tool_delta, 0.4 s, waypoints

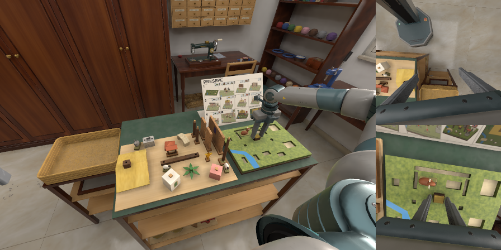R 387 596 583, 0 100 -1, 97 0 25, 43. L -468 304 135, 0 100 0, -89 0 -45, 128. Base. Head -27 41. Camera 1454, 0 67 75, 100 0 0

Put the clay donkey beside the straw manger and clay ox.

R508449419500500502491 L500500500500500500500 B500500500
